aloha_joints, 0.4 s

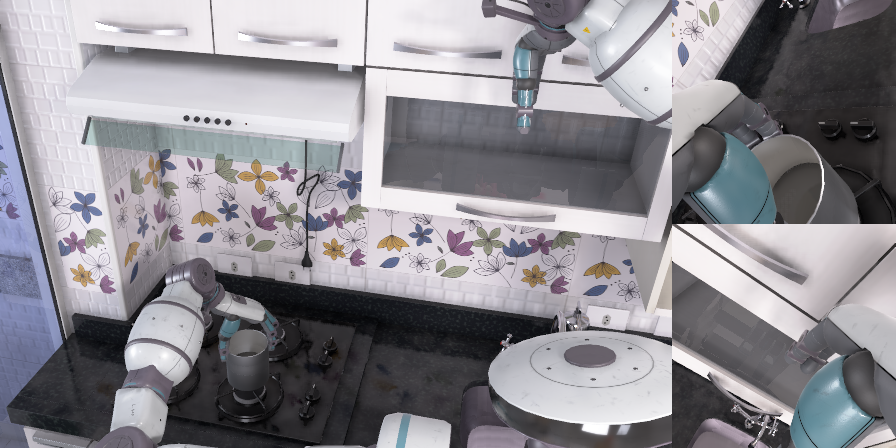R joints 161 13 -80 70 -77 109 -119, 502 85 872, 0 0 -100, 100 0 0, 119, tips 21 -14 152, 30 130 154, 6 130 155. L joints 23 72 9 89 101 -84 -53, 569 631 187, 0 1 -100, -62 79 1, 91, tips 22 -1 154, 31 -114 155, 6 -113 154. Torso joints 530. Camera -618 159 1265, 85 18 -50, 22 -98 1
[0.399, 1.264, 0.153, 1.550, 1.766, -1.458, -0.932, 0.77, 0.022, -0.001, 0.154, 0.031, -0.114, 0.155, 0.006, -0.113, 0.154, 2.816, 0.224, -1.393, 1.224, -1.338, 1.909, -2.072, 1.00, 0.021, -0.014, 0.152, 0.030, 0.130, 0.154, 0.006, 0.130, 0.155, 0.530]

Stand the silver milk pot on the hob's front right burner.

[0.383, 1.260, 0.164, 1.556, 1.762, -1.454, -0.933, 0.64, 0.023, -0.043, 0.150, 0.029, -0.087, 0.154, 0.006, -0.098, 0.153, 2.816, 0.225, -1.393, 1.226, -1.338, 1.909, -2.071, 1.00, 0.021, -0.014, 0.152, 0.030, 0.130, 0.154, 0.006, 0.130, 0.155, 0.530]
